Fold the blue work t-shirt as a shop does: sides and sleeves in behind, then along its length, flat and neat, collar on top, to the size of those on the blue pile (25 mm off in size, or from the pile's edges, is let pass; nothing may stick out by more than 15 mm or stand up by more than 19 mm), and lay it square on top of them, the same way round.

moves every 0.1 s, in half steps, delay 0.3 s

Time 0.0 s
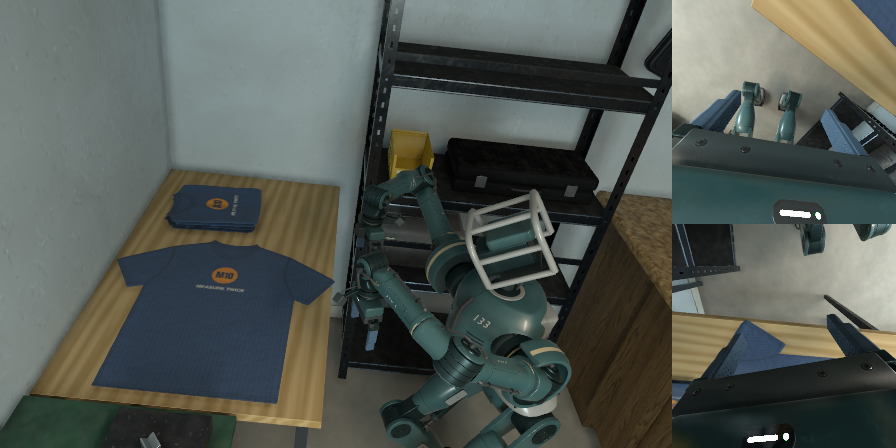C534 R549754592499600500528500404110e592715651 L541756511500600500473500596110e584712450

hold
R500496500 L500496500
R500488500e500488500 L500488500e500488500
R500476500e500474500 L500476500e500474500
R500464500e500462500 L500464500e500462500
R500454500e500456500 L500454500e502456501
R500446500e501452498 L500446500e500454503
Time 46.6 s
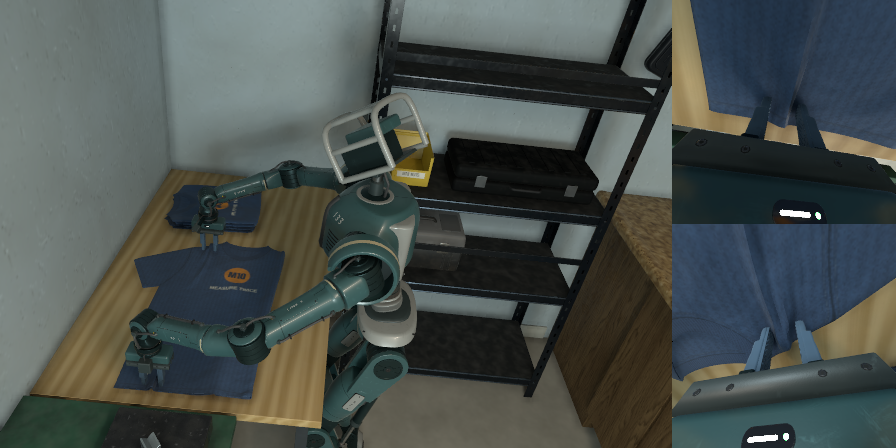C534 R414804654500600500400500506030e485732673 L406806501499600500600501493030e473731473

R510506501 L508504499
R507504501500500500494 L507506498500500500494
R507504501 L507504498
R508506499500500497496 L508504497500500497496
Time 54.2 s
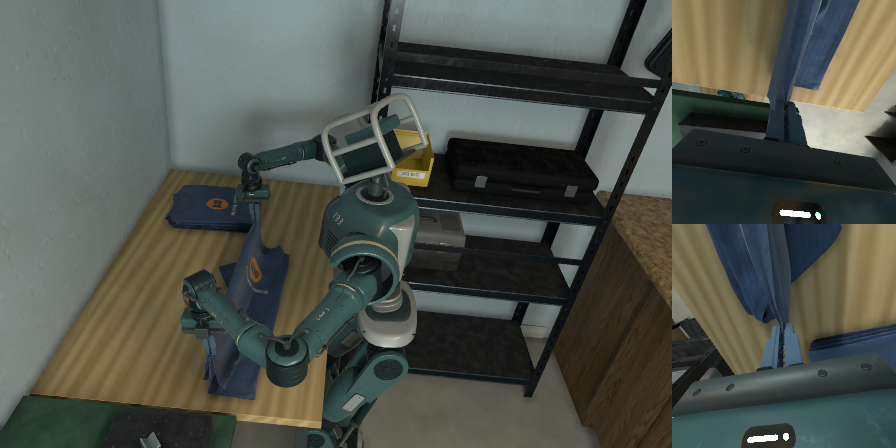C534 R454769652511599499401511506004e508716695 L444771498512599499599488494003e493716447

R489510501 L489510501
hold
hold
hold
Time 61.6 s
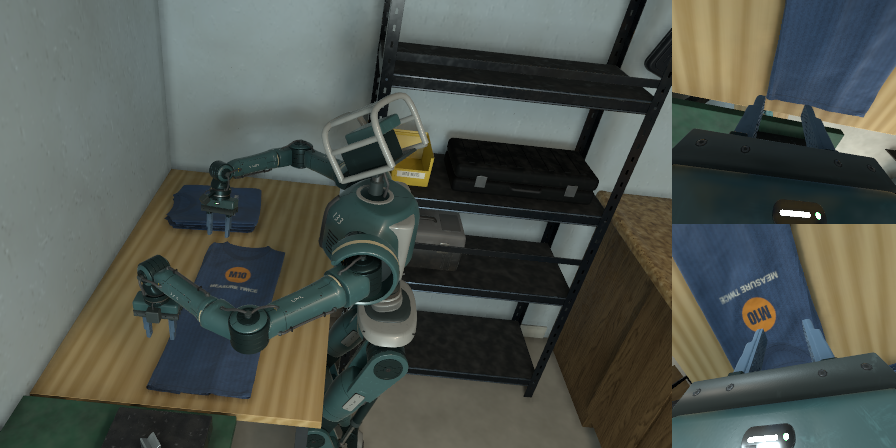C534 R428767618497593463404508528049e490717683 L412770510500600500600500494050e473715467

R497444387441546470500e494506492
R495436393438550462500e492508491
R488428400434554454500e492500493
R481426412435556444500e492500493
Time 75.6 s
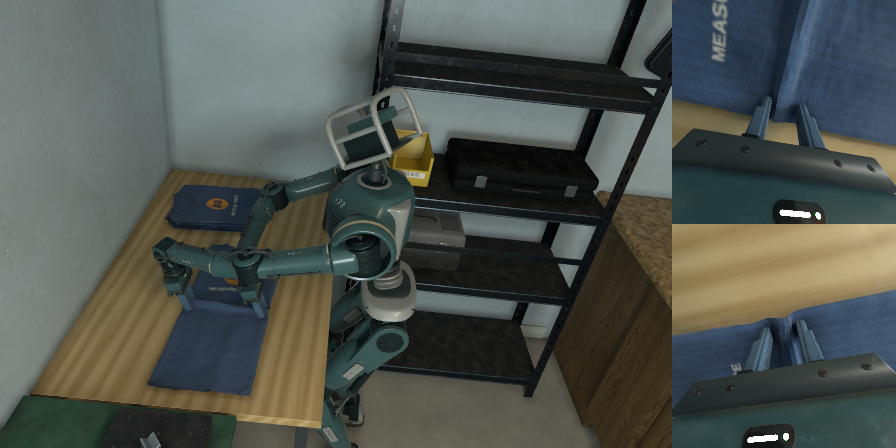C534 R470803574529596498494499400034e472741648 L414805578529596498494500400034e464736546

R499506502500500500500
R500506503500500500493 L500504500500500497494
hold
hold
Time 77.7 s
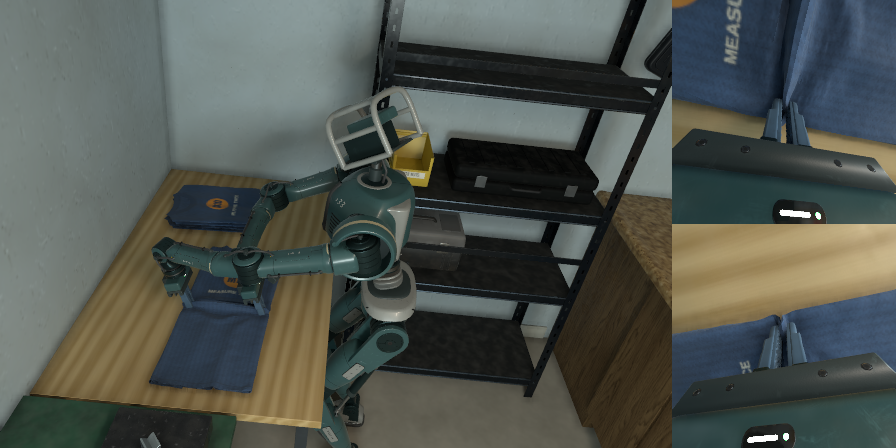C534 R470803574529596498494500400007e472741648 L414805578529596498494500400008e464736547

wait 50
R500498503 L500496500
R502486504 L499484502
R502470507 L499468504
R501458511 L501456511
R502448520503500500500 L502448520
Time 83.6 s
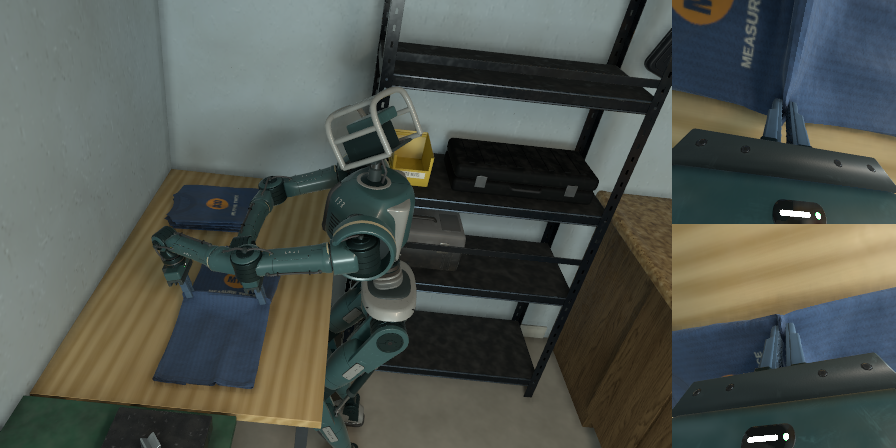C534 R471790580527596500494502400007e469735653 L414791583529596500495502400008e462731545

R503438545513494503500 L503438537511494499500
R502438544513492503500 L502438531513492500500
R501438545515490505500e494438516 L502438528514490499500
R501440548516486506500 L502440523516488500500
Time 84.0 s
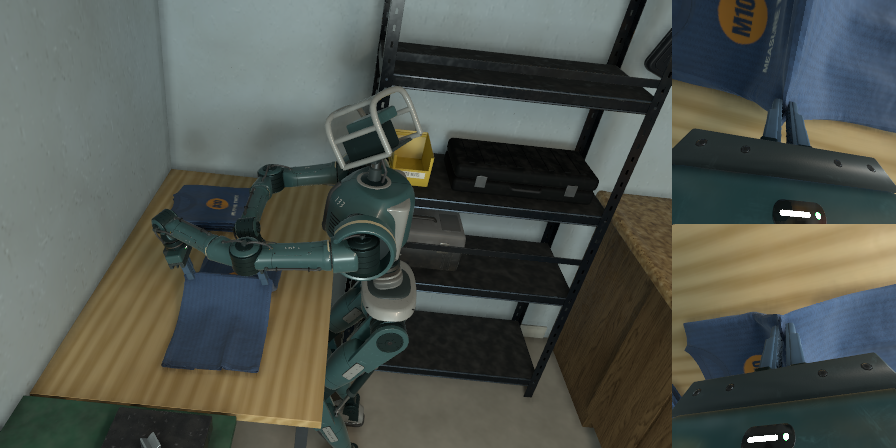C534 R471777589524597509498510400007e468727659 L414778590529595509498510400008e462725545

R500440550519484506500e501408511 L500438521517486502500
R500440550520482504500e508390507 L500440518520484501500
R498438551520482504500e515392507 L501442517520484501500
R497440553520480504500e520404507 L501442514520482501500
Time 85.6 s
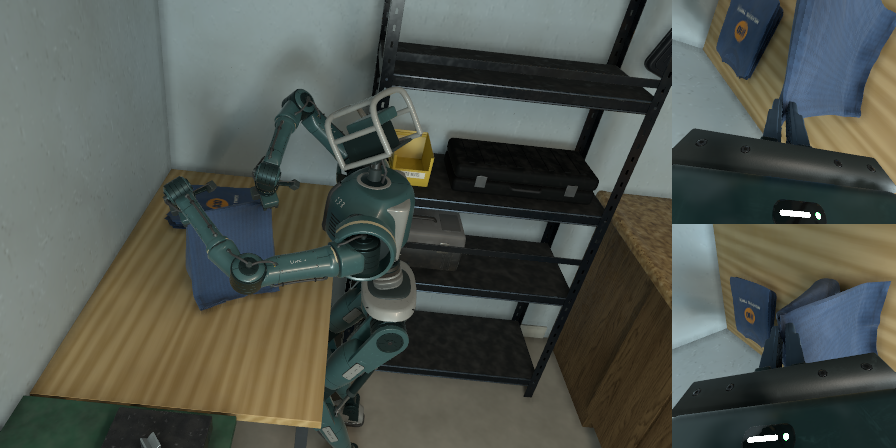C534 R464731627487579559539559430006e489661663 L415733600498577564539560430008e466719516

R472466539515476510500e535472517 L499466502515476510500
R469468539514476512500e528482526 L499468502515476510500
R465470541512476510500e523490535 L497470503512474510500
R462472541511474509500e520494538 L496472505509474511500
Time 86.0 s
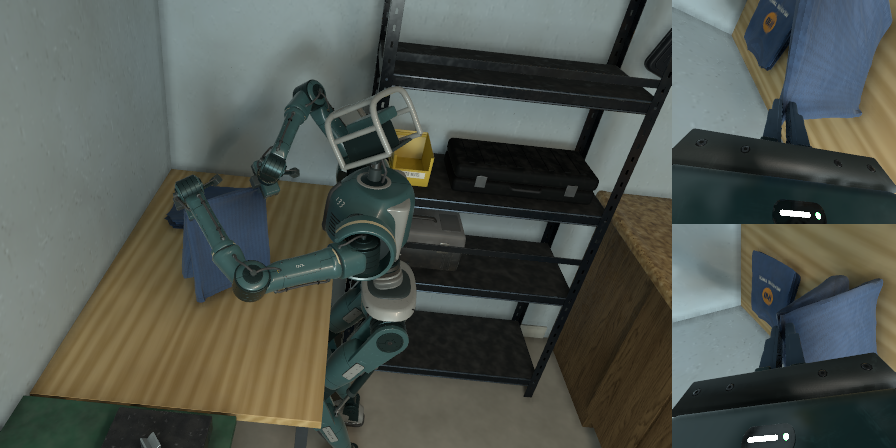C534 R458723636470571564545570444006e497655666 L414725600480569570545570444008e469719510

R459472539511474509500 L496472505509474511500
R457474537509474511500 L495474503509474511500
R453476536509474511500e508510552 L493476505509474511500e506484490
R450478536508474512500 L492476506508472512500e502482494
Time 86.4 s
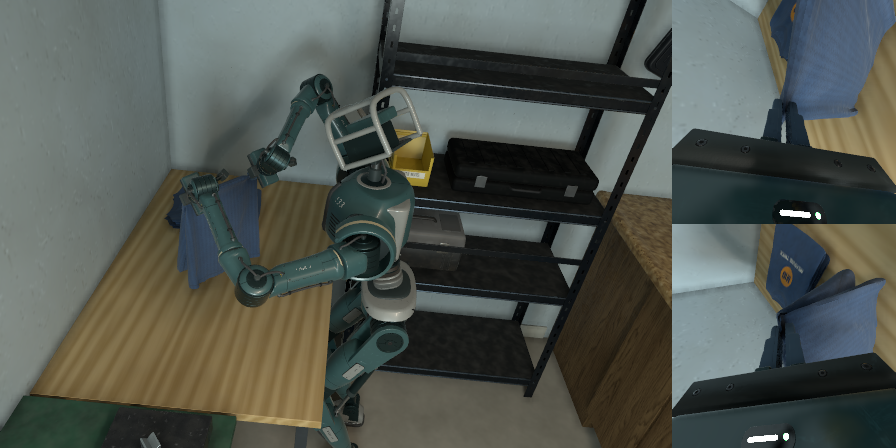C534 R449716645451562562549578461006e501653674 L414718601460560569549578461008e471718506

R450480536507474511500 L492478506507472511500
R449482535507474511500 L493480508507474511500
R446482533507474511500e506526558 L494482510507474511500
R446486533507474511500e501538564 L495484512504472511500
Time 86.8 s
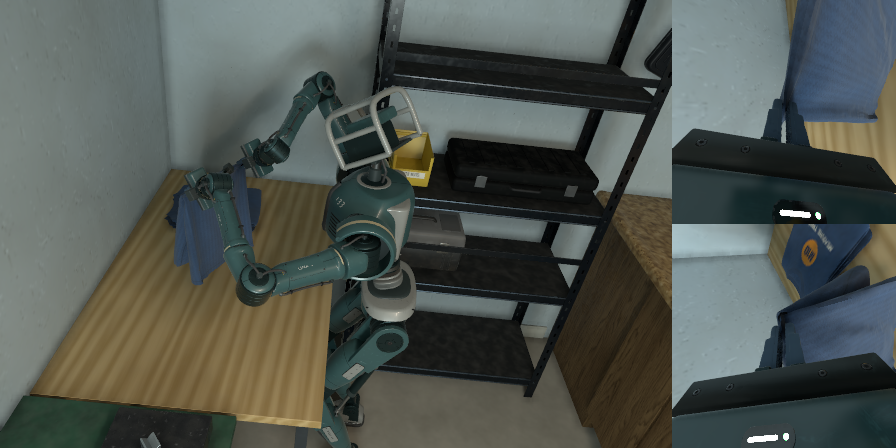C534 R440712651437555555549583473006e503655685 L412714602444553564549583473008e472715504

R444486534505474512500 L494486513504472511500
R444488534504474511500 L494486516504472511500
R441488531504472511500e509540557 L496488517504472511500
R439492532504472511500e503552558 L496488520504472511500
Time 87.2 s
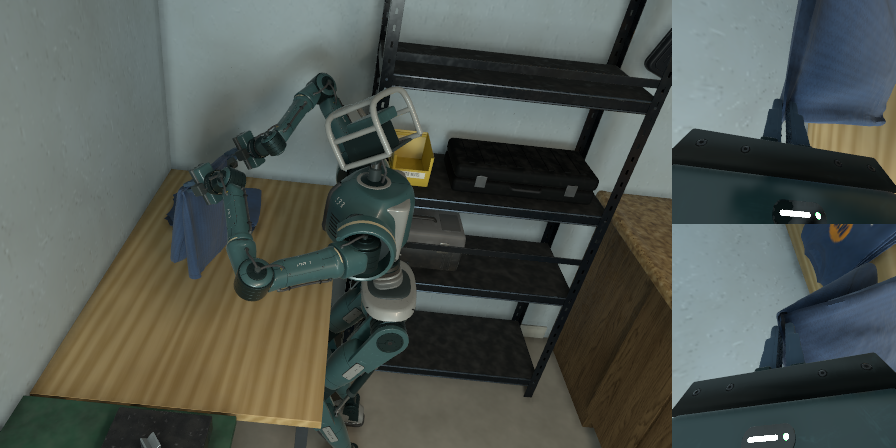C534 R428709658424548544546588485006e504662698 L411710604429546553546588485007e470713508

R434492533504474511500 L495490522504472511500
R437492530504476511500 L495492525502472510500
R440492527502476510500e502552541 L493492523503474508500
R445494524502478507500e498548533 L495494522502478507500
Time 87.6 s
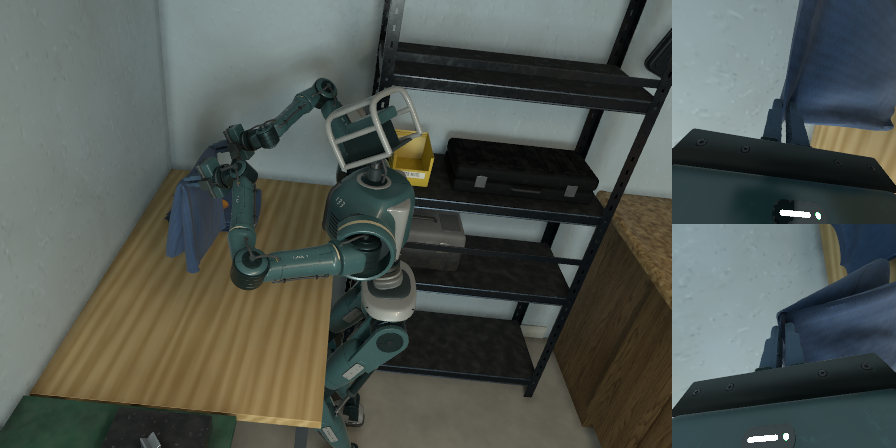C534 R415707665413540529541591496006e506671709 L410708609416539539541591496007e466711517

R452498522502482507500 L496496520500482506500
R464496511502488507500 L497496516500486506500
R477498509499492504500 L499498510500490506500
R487498502500494503500 L499500504
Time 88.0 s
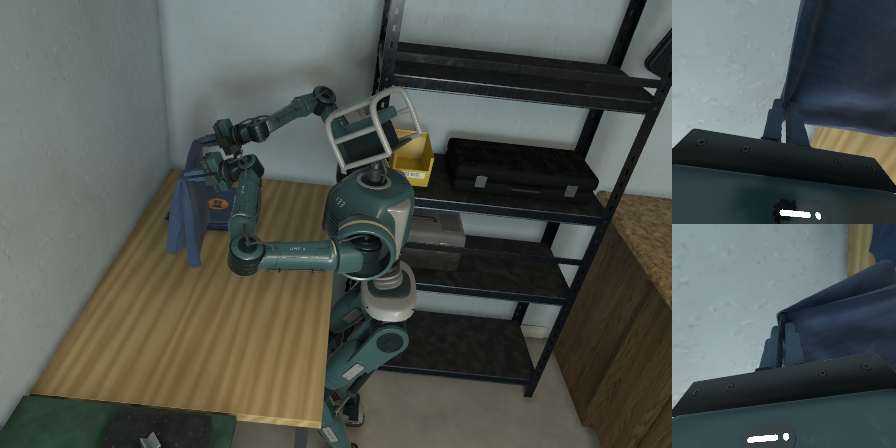C534 R403705670407534515535594504006e506680716 L409707614409533524535593504007e463709528

hold
R500500500
hold
hold
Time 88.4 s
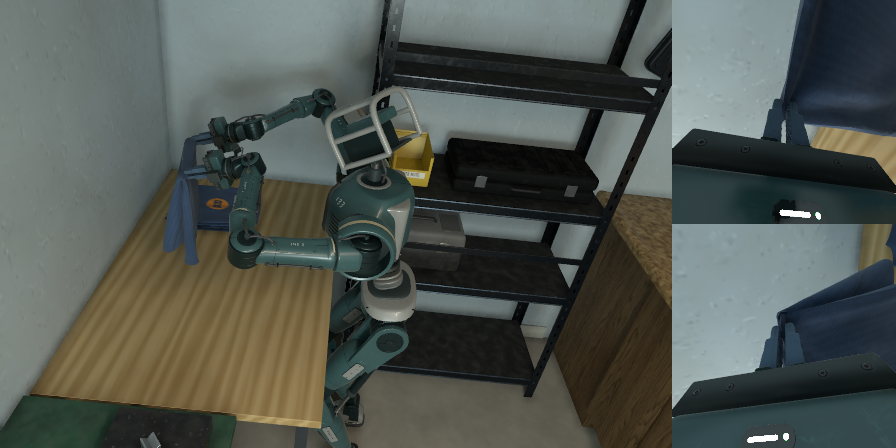C534 R400705671406533512534594505006e506681717 L408706615407532521533594505007e462709531

hold
hold
hold
hold
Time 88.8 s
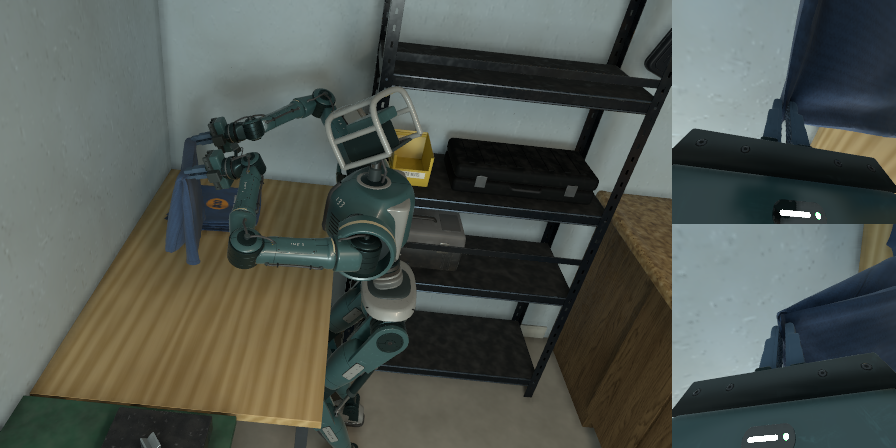C534 R400705671406533512534594505006e506681717 L408706615407532521533594505007e462709531

hold
hold
hold
hold
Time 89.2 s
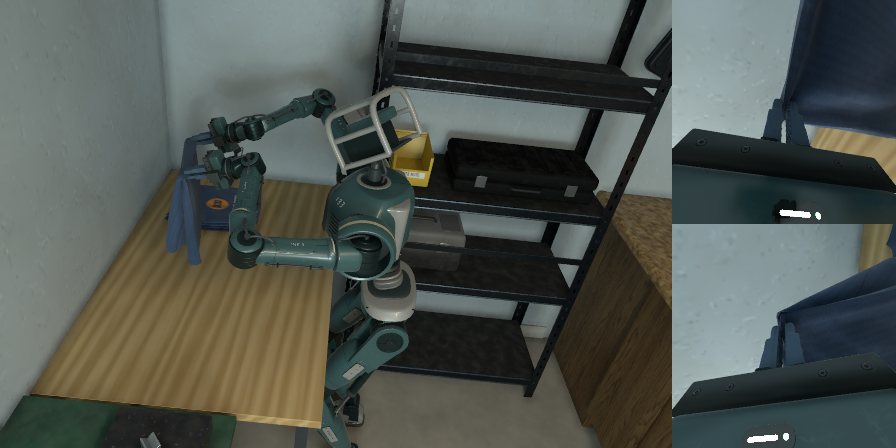C534 R400705671406533512534594505006e506681717 L408706615408532521533594505007e462709531

hold
hold
hold
hold
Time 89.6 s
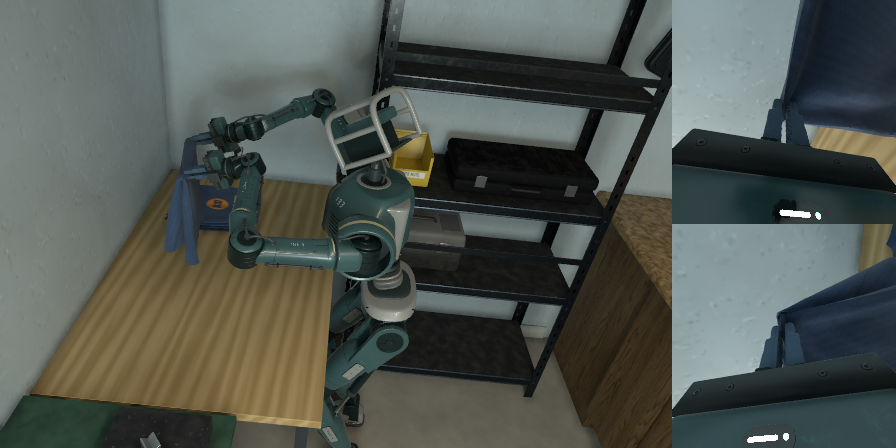C534 R400705671406533512534594505006e506681717 L408706615408532521533594505007e462709531

hold
hold
hold
hold
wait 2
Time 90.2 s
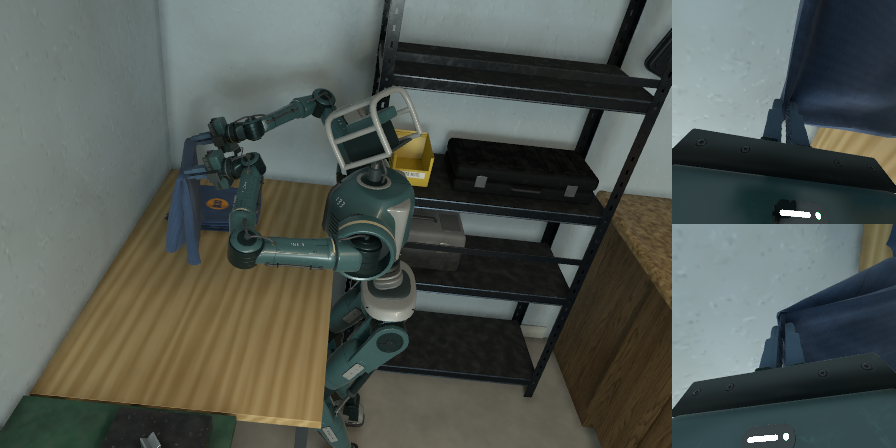C534 R400705671406533512534594505006e506681717 L408706615408532521533594505007e462709531

R500502494501502498500 L497502495501500498500
R496504489 L492504488500502497500
R493508481501504496500 L484508479500504494500
R491512474501506493500 L479512472500504494500
R489516467501508493500 L473516467501506493500
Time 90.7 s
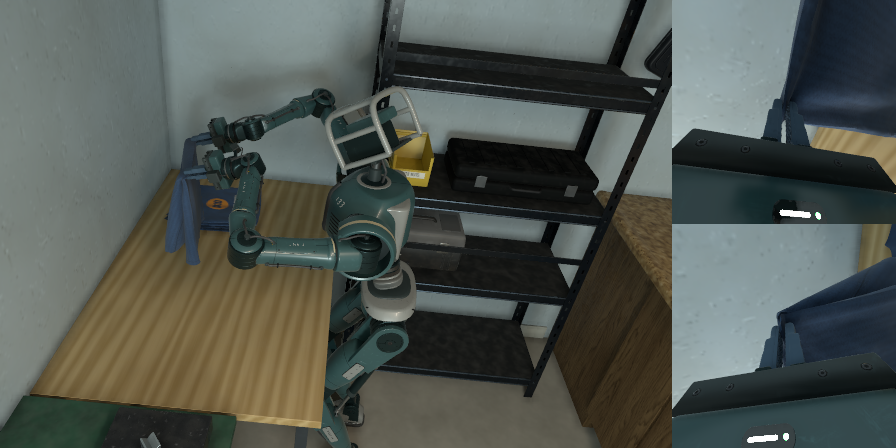C534 R400705670407534513534594505006e505681715 L408707614408533521535594505007e463709530

R487518463501508493500 L469518460501506493500
R485518459502510491500 L467518456501506490500
R485518459502510491500e462482446 L467520456501508490500
R487518457501510490500 L467520456501508490500
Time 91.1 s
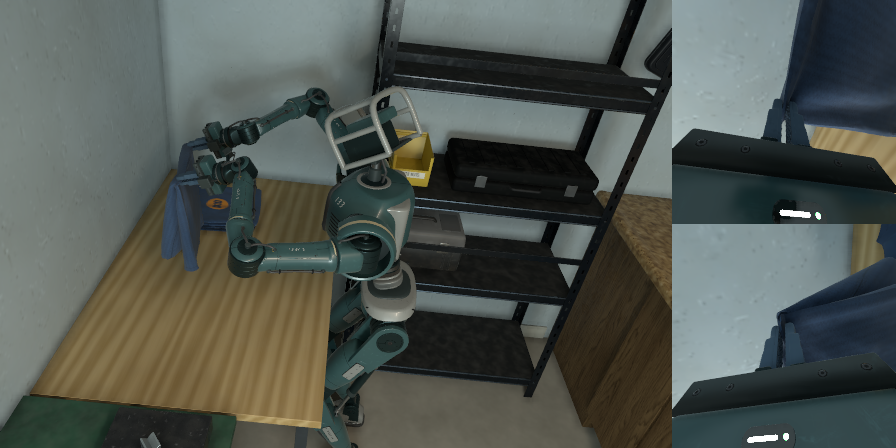C534 R397709663410539519540591503006e498679709 L402711606411538526540591503007e464712523

R487520457501510490500 L467520456499508492500
R485520459501510490500 L468518457498508490500
R486518461501508490500 L467518459498506490500
R487514466501508493500 L472516465499506492500
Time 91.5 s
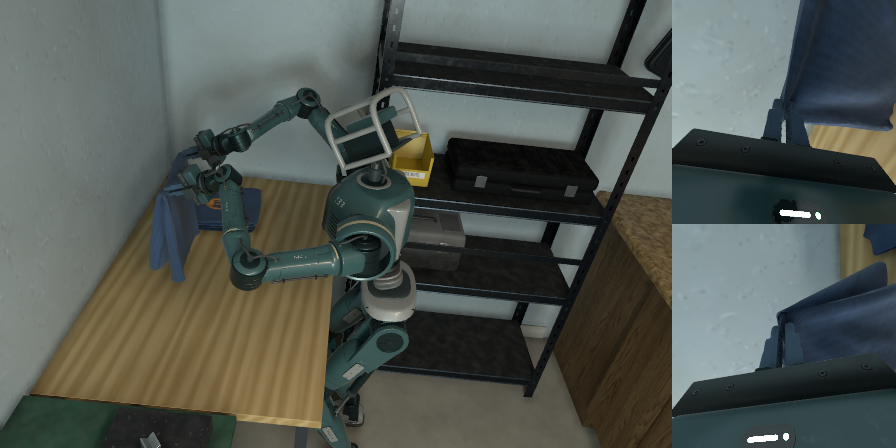C534 R395713654414545525546589500006e490676697 L395714598415544530546589501007e467715515

R491514471500506494500e487502475 L478514470500506494500e508498481
R493510478501504496500e485500469 L484510476498504496500
R495508485501504496500 L487506484500502497500
R497504492 L494502492
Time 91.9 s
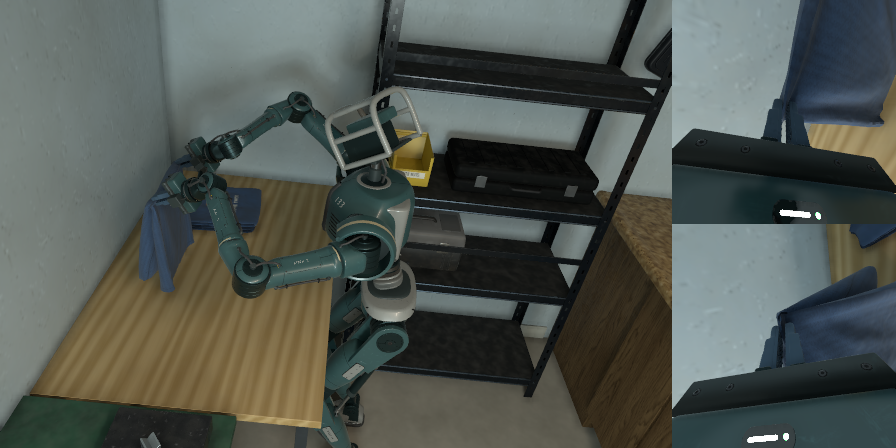C534 R392716647418550529551586498006e484676688 L389718590420549534552586498007e469715510

hold
hold
hold
hold
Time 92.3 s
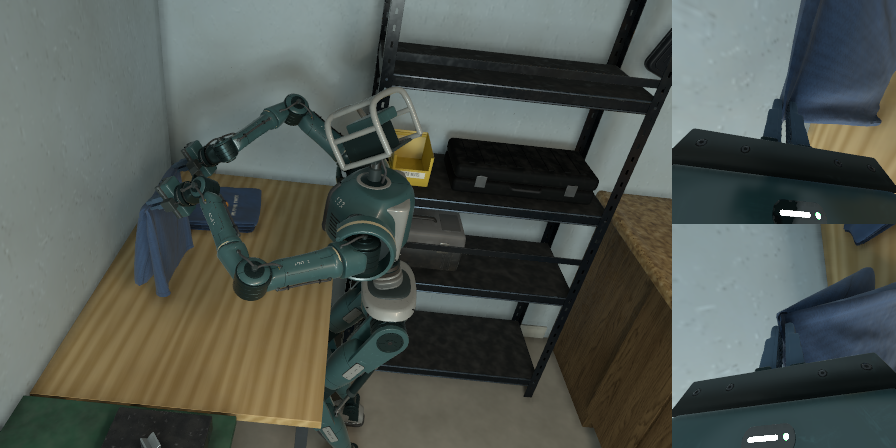C534 R391718645420551531553585497006e483677685 L388719588421550534553585497007e469715509

hold
L500500500
hold
hold
hold
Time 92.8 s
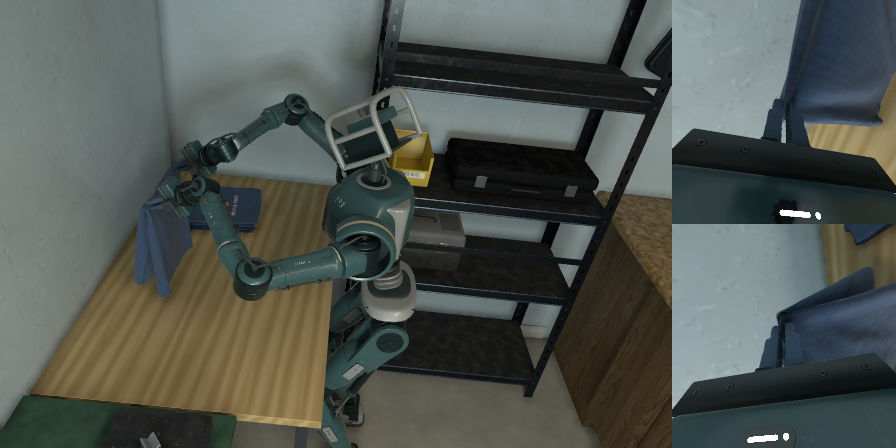C534 R391718645420551531553585497006e483677685 L388719588421550534553585497007e469715509

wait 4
R494500500 L493500499
R484500500 L486500498498500499500
R474504499500500497500 L476504498
R470508498 L470506498500500497500
R473518495500500494500 L471518497501500493500
R484530494499500492500 L482530493499500492500
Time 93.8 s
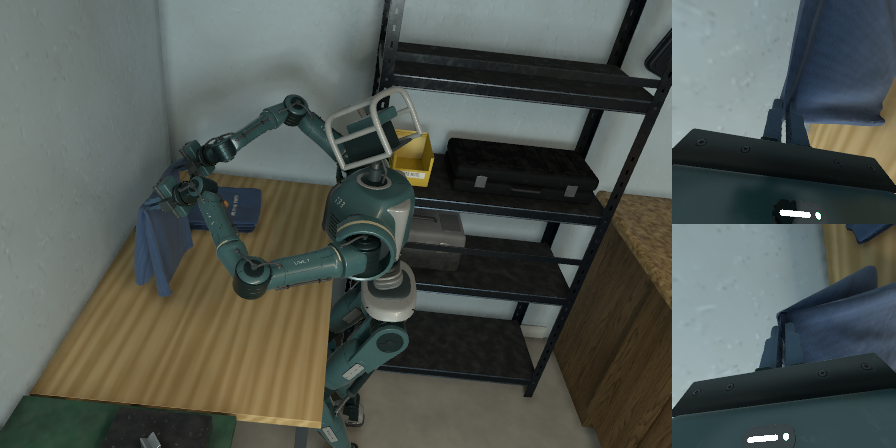C534 R388718645420552531553584497006e481678683 L385719588421551534553585497007e469715510

R505540494499500489500 L504540493499500489500
R525544495499500489500 L525546492499500489500
R536546494499500489500e502500507 L536546494499500489500
R541546495499500489500 L539546494498500490500
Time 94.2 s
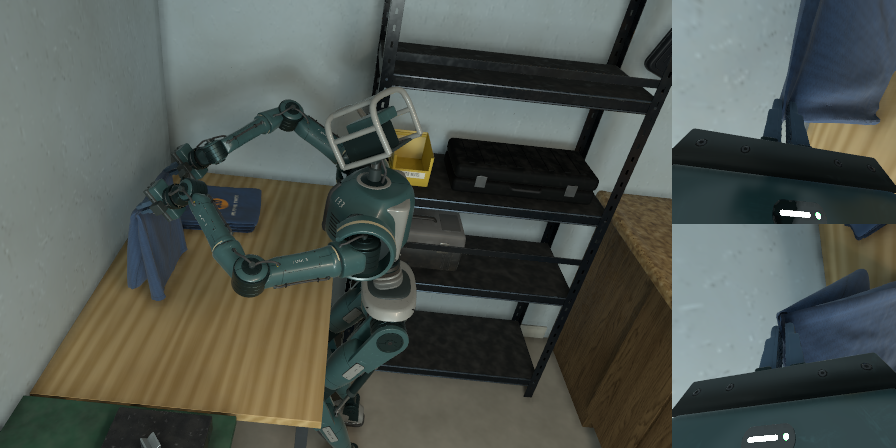C534 R386725643424557531559581496006e478681681 L382726587425557534559580496007e468716512

R542544494501500490500 L541544495499500489500
R544544495501500490500 L542544494499500489500
R544542495499500489500 L544542495501500490500
R545540497499502489500 L544540495499500492500
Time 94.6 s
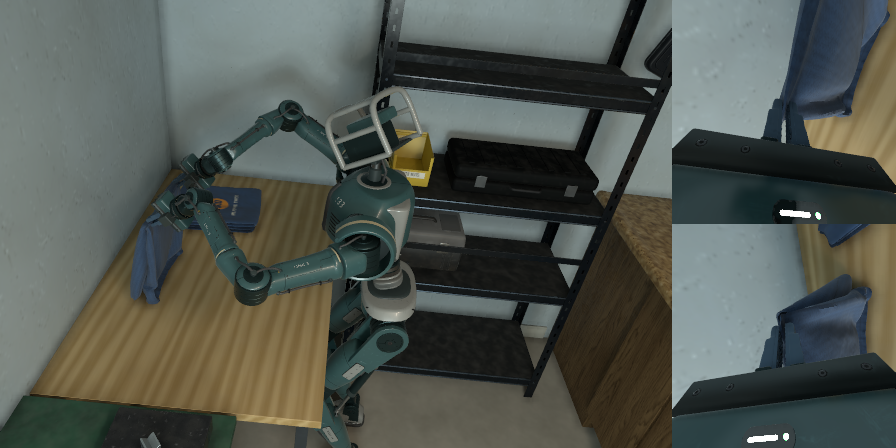C534 R394734642428563530565576496006e479682683 L391736586430563534565576496007e470720508

R546538495499502489500 L545540497498500490500
R546538495501500490500 L546538495499500489500
R546536495501500490500e503500505 L546538495501500490500
R548538496501500490500e502500504 L546538495499500492500e514506480
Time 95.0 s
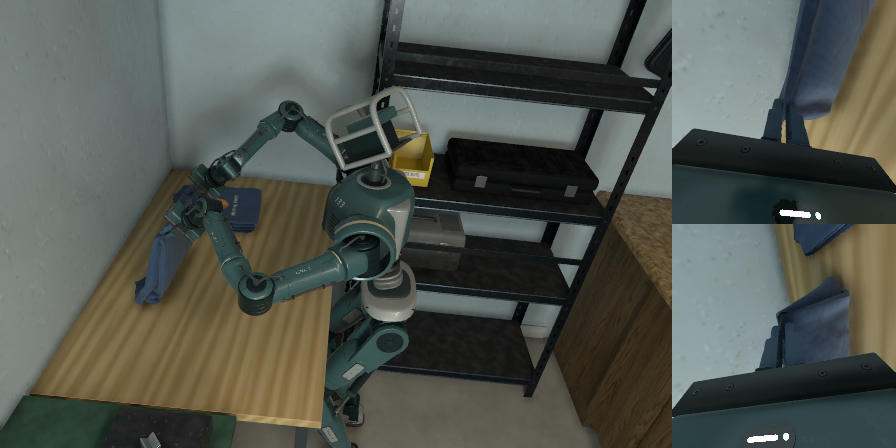C534 R403742641433567531570572495006e479683685 L399743585433567533570572495007e473724504

R548536496501502490500e500502506 L546538495498500490500
R547536498501502490500e499506504 L546536495499500489500
R545536497499500489500e499506504 L548538496499500489500
R546536495499500489500 L546538495499500492500
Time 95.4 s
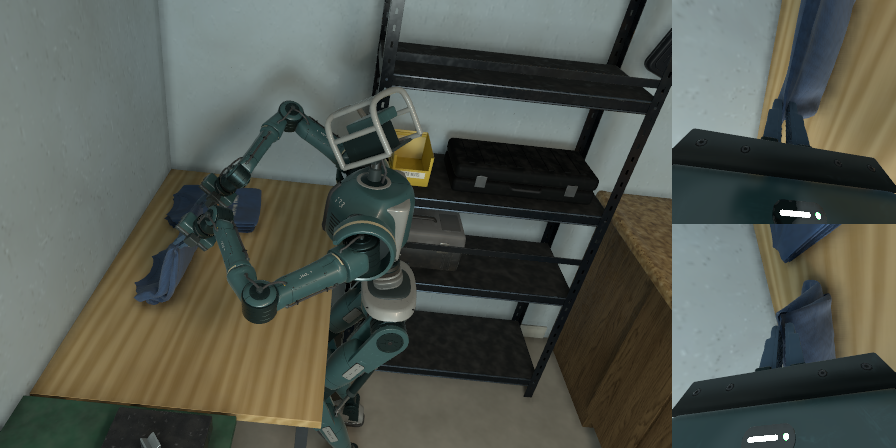C534 R413750641437572531574567496006e479684686 L409751584438571533574567495007e476725500

R548538496501502490500 L546538495499500492500
R548538496501502490500 L545538497498500490500
R546538495501500490500 L545538497499500489500
R546538495499500489500 L545540497499500489500
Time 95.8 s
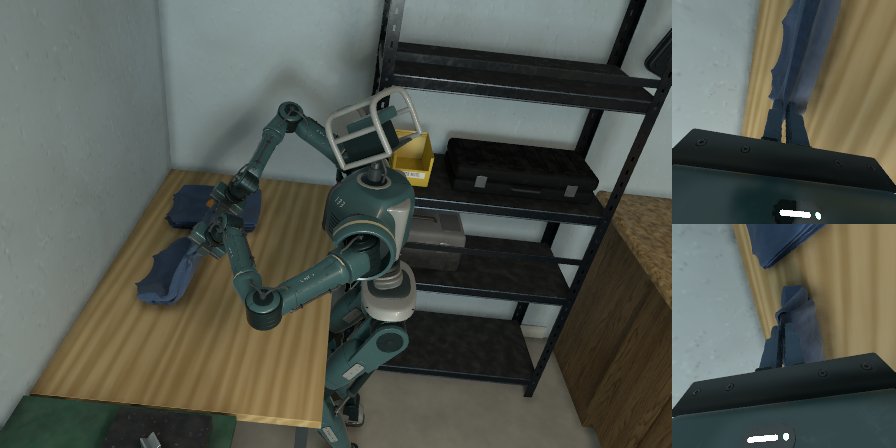C534 R424759640444576531579561495006e479685687 L420760583444576533579561495007e479728496

R546540495499500489500 L544540495499500489500
R544540495501500490500 L544540495498500490500
R544540495501500490500e492512493 L544540495499500492500
R544540495499500489500e492512491 L544542495501500490500
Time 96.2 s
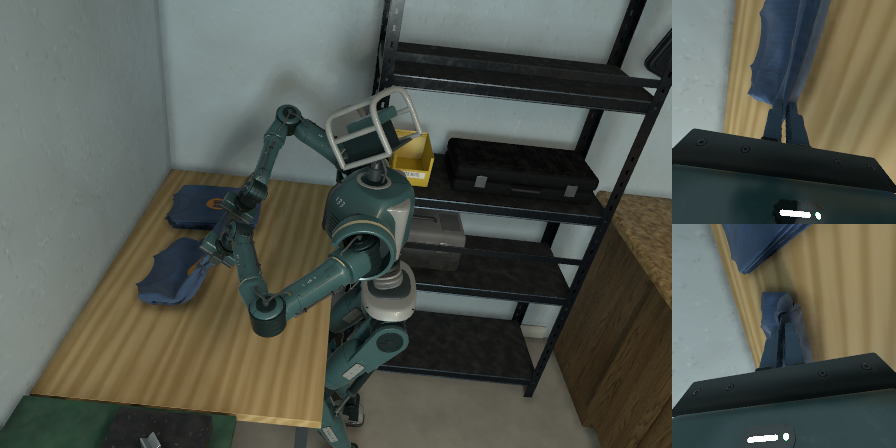C534 R432766639449580531583555495006e477688687 L428767582449580532583555495007e481731494

R544540495499502489500 L544542495499500489500
R544542495501502490500 L544542495499500489500
R545542497501500490500 L544542495499500489500
R545540494499500489500 L544540495499500489500
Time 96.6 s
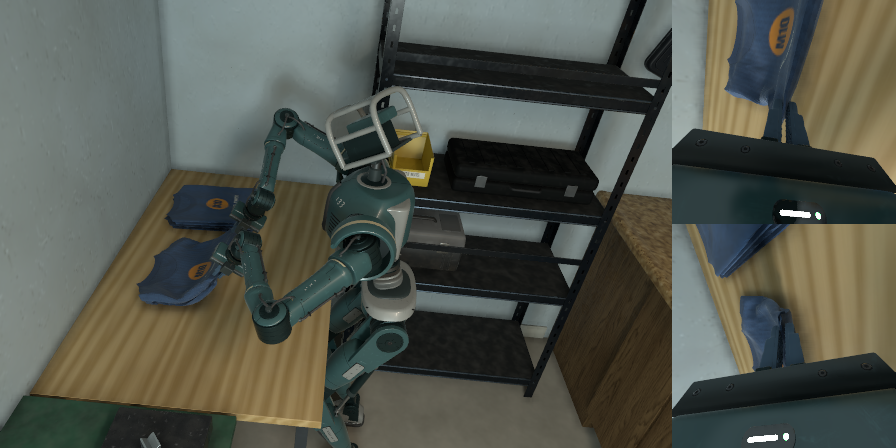C534 R441775638455584531587549495006e476691685 L438776582455583532587549495007e484734492

R545538494499500489500 L544540495499500489500
R545540497500500487500 L545540497498500490500
R547538498500500487500 L546540495498500490500
R548538496499500489500e492520491 L545538497499500489500
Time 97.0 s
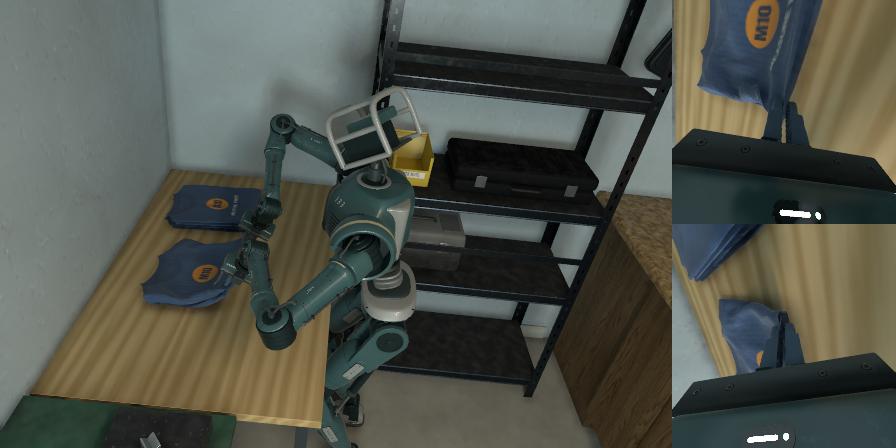C534 R451783637461587531590542494006e474696684 L447785581462587532591542495007e487738490

R548536496499500489500e492520488 L548538496499500489500
R546536495499500489500e492524491 L548538496499500489500
R548534496499500489500e492522493 L548534496499500489500
R548532496499500489500 L545532497499500489500
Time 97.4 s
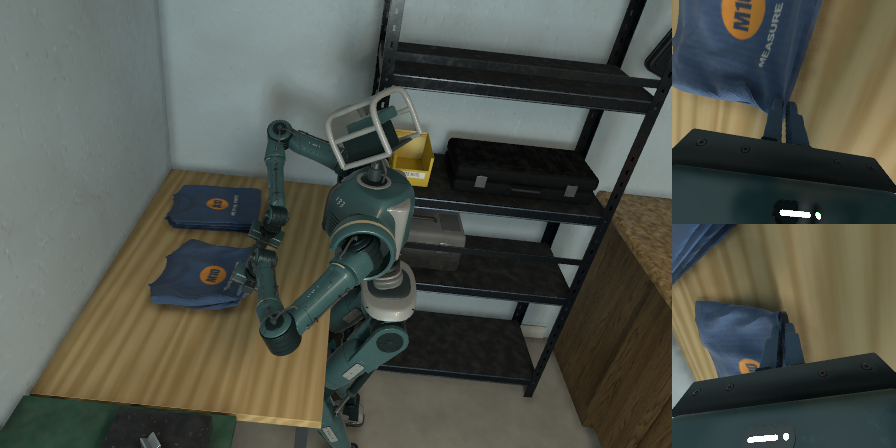C534 R460791636468590531594535494006e472701682 L457793580468590531594535494007e490741489

R539526497499500489500 L539526497499500489500
R534522497499500492500 L534524497499500492500
R527516497498500493500 L527518499500500494500
R520512498500500494500 L518512500500500494500
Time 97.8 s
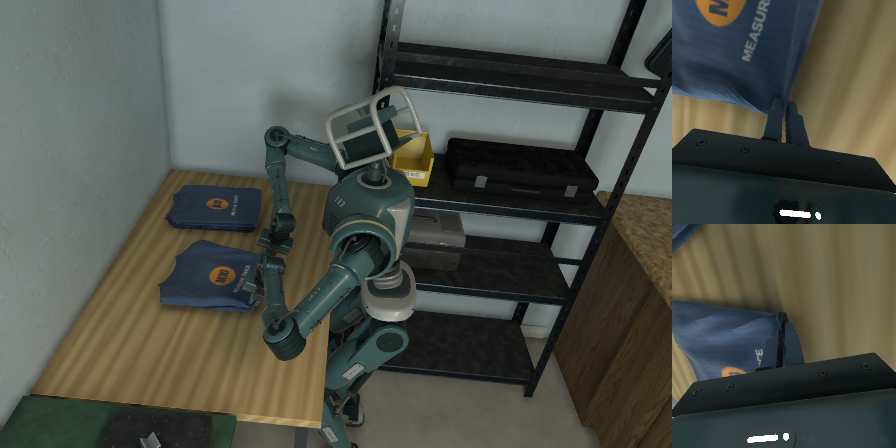C534 R470798636475592531596528494006e470706680 L466799579476592531596527494007e492744489

L508506499
R504504501
hold
hold
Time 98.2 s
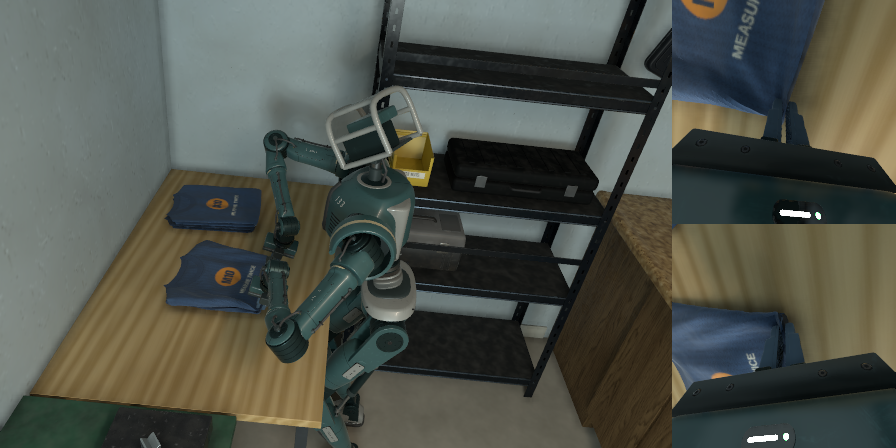C534 R474800635478593530597525494006e470708679 L470802579479593531597524494007e493745488

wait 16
R504502501500500497500 L506502500498500499500
R510502501498500496500 L510502501497500497500
R516502500497500495500 L516502500495500496500
R520502501495500493500 L521502500494500495500
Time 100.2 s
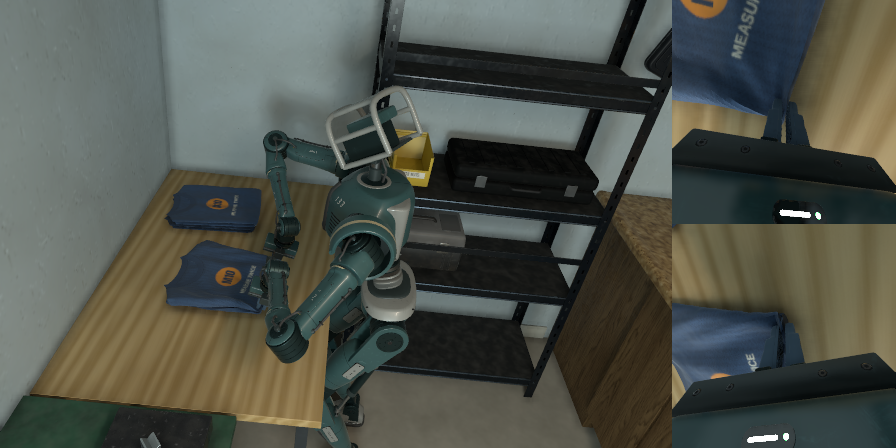C534 R474800635478593530597524494006e470708679 L471802579479593530597524494007e493745488

R526502501497500492500 L526502501492498493500
R528502501495500490500 L528502501492498491500
R531502500495500490500 L531502500491498489500e483502514
R534502500493500489500 L534502500489498491500
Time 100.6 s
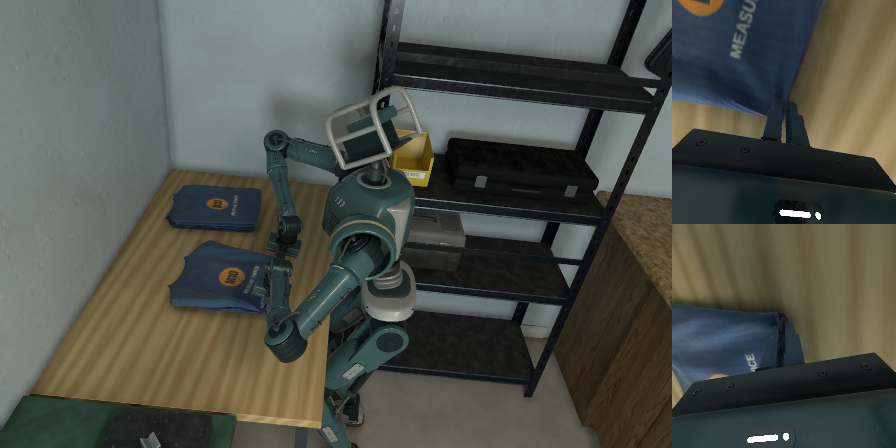C534 R478800635482594528598521494006e470709681 L474802579481595527598521494007e492746490

R534502500493498489500 L534502500489498491500
R531502500495498490500 L533502499491498489500
R528502501495500490500 L527502499492500491500
R524502500497500492500 L524502500492500493500
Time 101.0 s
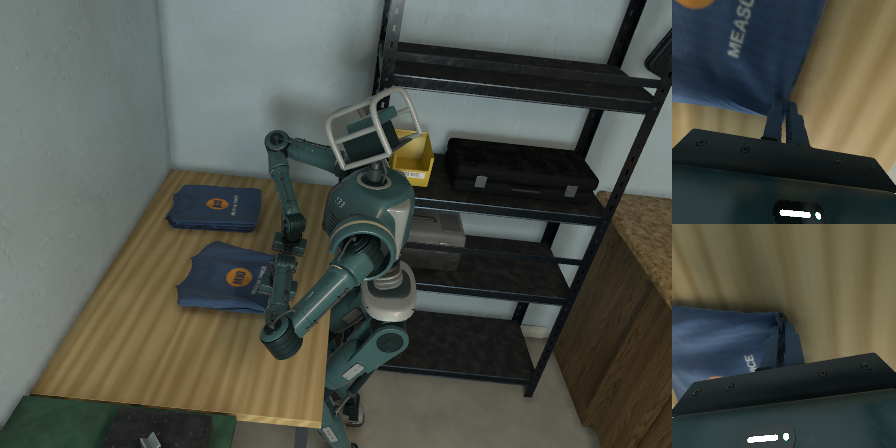C534 R485800635487596524599515494006e471710684 L481802580487597520599515494007e489747493

R518502500497500495500 L518502500494500495500
R513502500498500496509 L516502500495500496508
R510502501 L510502501
R510502501498500499515 L507502501498500499512
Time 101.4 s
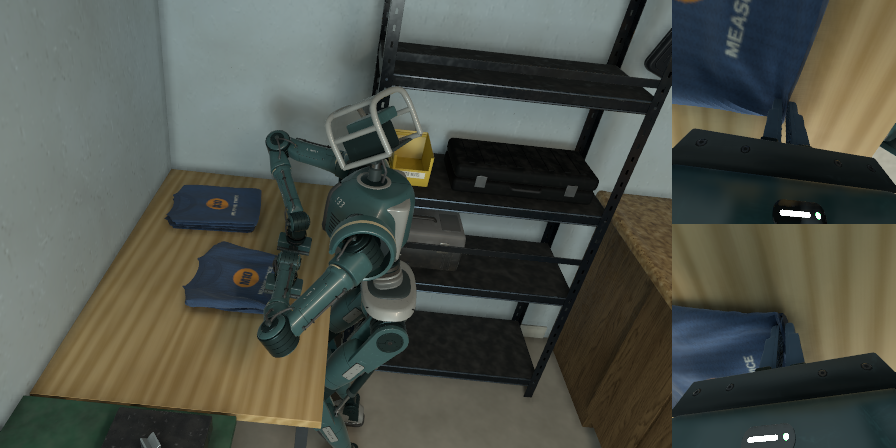C534 R489800635491597522599510494006e472711685 L486802579491598515599510494007e487748496

R508500499 L508500499
R511500499500500500510 L511500499500500500510
R511500499e496496489 L511500499
R511500499500500500504 L511500499500500500504
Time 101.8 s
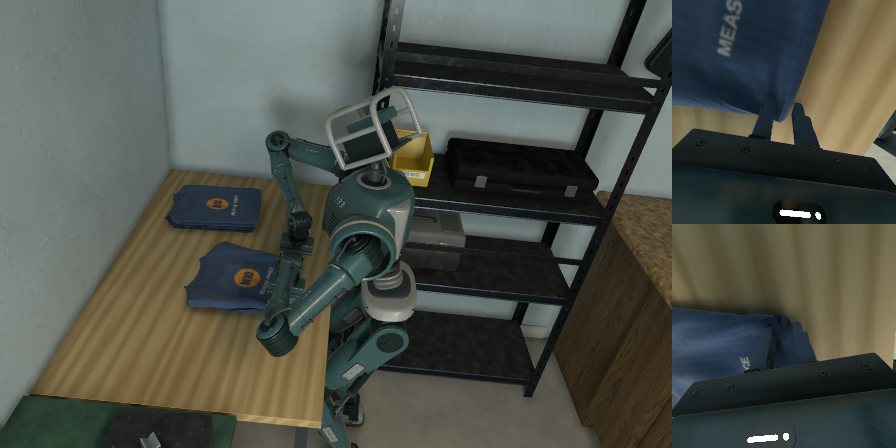C534 R492801636492597521599509494029e472711686 L488802579492599514599509493029e487749497

R508500499 L508500499
R508500499 L508500499
R507500498 L508500499
R507500498 L508500499
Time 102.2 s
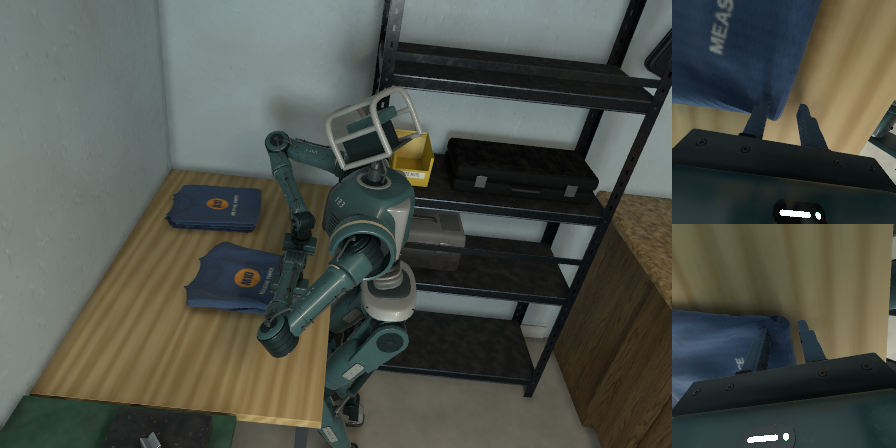C534 R494801636492597521599509494037e471711684 L490802579492599514599509494038e488749497

hold
hold
hold
hold
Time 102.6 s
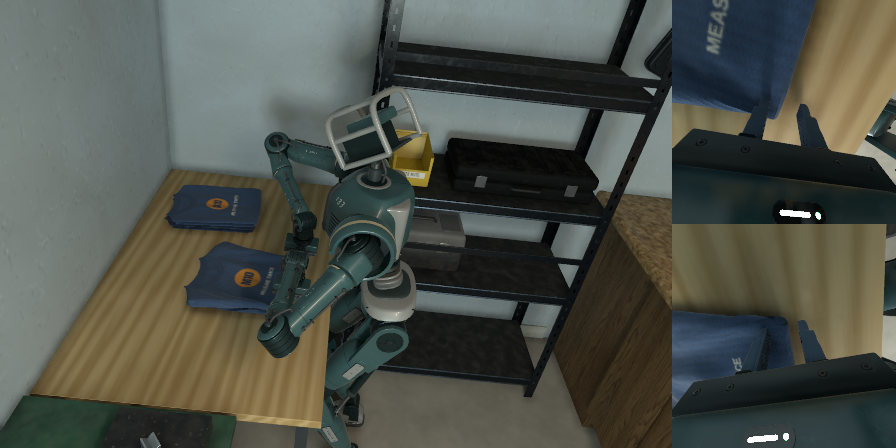C534 R495801635492597521599509494037e471712683 L491802579492599514599509494038e488750497

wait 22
R500490500498500499500 L500492500
R499478502497500497500 L500480500498500499500
R496464502495500496500 L497464500497500497500
R492456501493500496500 L492452501495500496500
R482448503491500495500 L480446502492498493500
R469444505488500492500 L469442502494498492500
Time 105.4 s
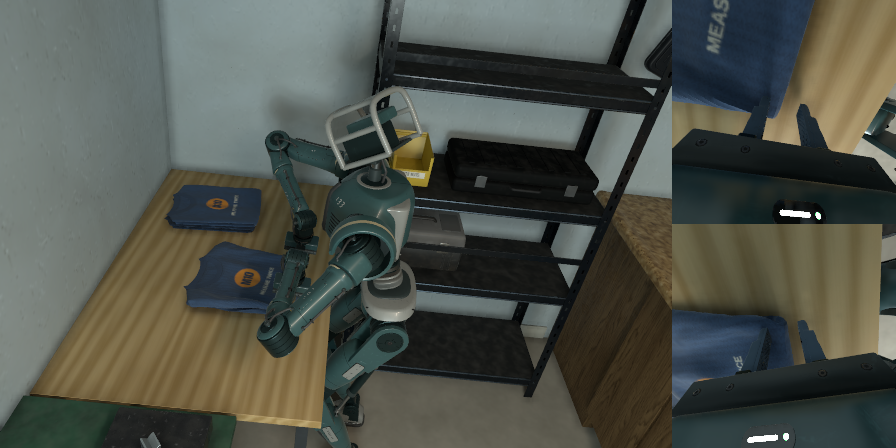C534 R495798635494598520599508494037e472708686 L492799579493599513599508493038e486748497

R452450509488500492500 L452448504494500492500
R440460512490500494503 L439458506492500493503
R431472512491500495500 L431470507494500495500
R426482513491500498504 L425480507494500498505
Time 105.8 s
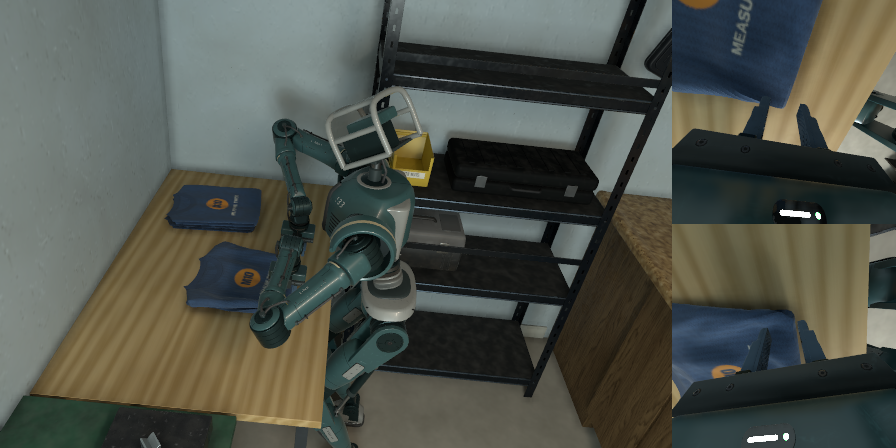C534 R488785636498599511600503494037e479700698 L485787579498600508600503494038e480742500

R423488513493500499500 L422488505
R422492514494500500503e509498511 L421492506497500500504
R422496514494500500500e505498504 L421494509497500500500
R422496514496500502504 L421492509496500502503
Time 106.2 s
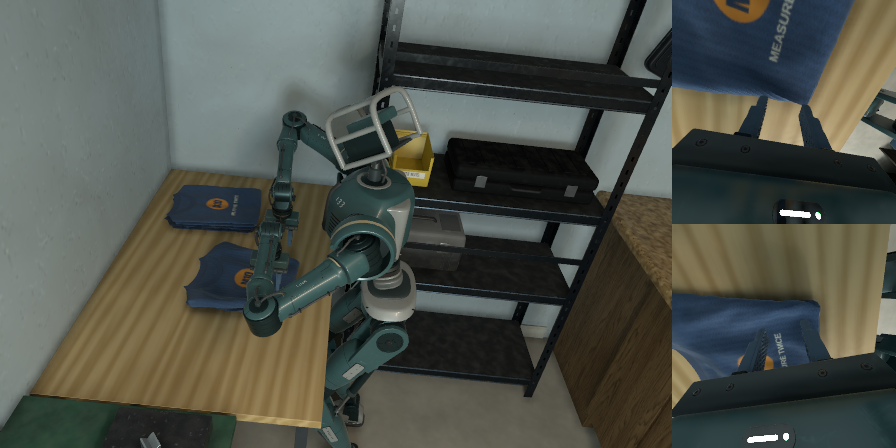C534 R475781639500600506600500494044e485699706 L471782580500600504600500494044e476738504

R420496516496500502500 L421494509496500502500
R422498514497500500503 L421496509497500500504e481482528
R423498513497500500500 L421498509
R420498513 L420496508499500502500
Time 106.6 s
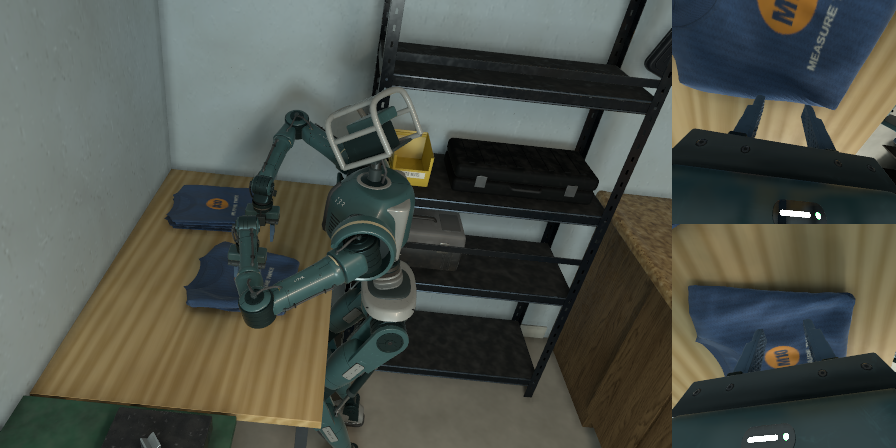C534 R458779642500600502600500494051e485700706 L455781582500600502600500494051e472735510

R420500513499500502500 L421498509
R420502513e481508476 L421498509
R423502513e478510470 L421502509
R423504513e476512466 L423504507
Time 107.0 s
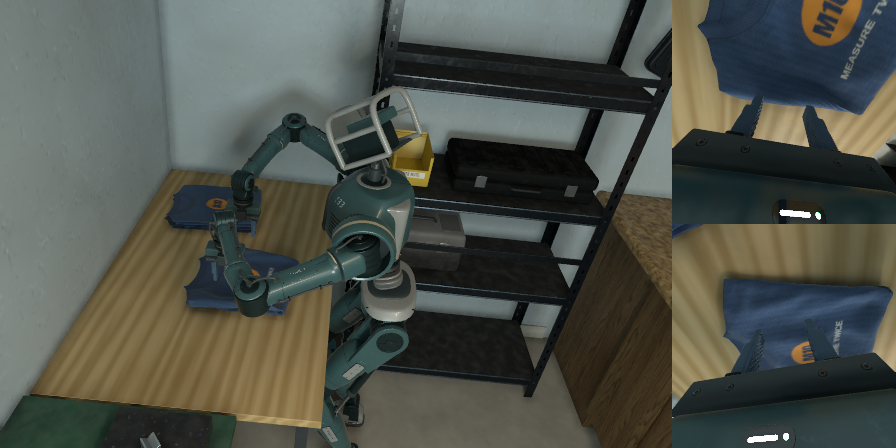C534 R442779644500600500600500494054e482703703 L438780584501600500600499494055e468732517

R426506510e476516464 L425506507
R428508510e476516461 L428506507
R437508509 L437508506
R445506508 L448508505
